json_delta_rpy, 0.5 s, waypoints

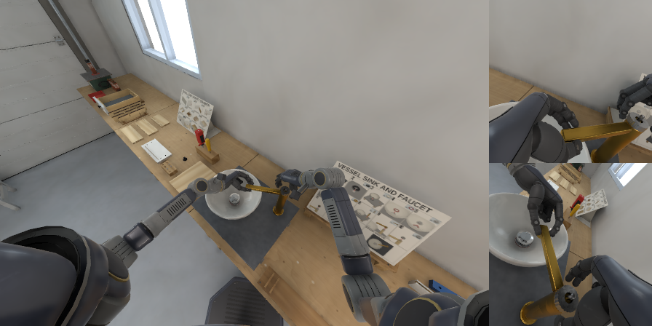R 500 -117 1068, 0 0 -100, 73 68 0, 54, tips 15 12 124, 24 81 126, 7 81 125, -10 41 66, -21 39 59. L 512 39 1047, -6 -81 -58, -100 8 0, 17, tips 15 -31 125, 24 -63 125, 6 -63 125, -10 -43 56, -22 -42 50. Base. Camera 110 10 1680, 65 8 -76, 13 -99 0

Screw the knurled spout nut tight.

{"right": {"position": {"x": 0.3, "y": -2.0, "z": 0.0}, "rotation": {"roll": 0.3, "pitch": 0.1, "yaw": 56.4}, "thumb": {"thumb_x": 0.0, "thumb_y": 0.3, "thumb_z": -0.3}, "index": {"index_x": 0.0, "index_y": -0.1, "index_z": 0.0}, "middle": {"middle_x": 0.3, "middle_y": 0.4, "middle_z": 0.5}, "ring": {"ring_x": 0.0, "ring_y": -0.8, "ring_z": -0.1}, "little": {"little_x": 0.4, "little_y": 0.1, "little_z": 0.2}}, "left": {"position": {"x": 0.1, "y": -0.2, "z": -1.2}, "rotation": {"roll": 0.0, "pitch": 0.1, "yaw": 0.6}, "grip": 0.03, "thumb": {"thumb_x": 2.3, "thumb_y": -14.0, "thumb_z": -4.0}, "index": {"index_x": -1.1, "index_y": 6.5, "index_z": -1.9}, "middle": {"middle_x": -0.2, "middle_y": 6.1, "middle_z": -3.0}, "ring": {"ring_x": -0.1, "ring_y": -0.3, "ring_z": -0.1}, "little": {"little_x": 0.7, "little_y": 0.9, "little_z": 0.5}}, "base": {"forward": -0.5, "left": -0.2, "turn_left": 0.0}}
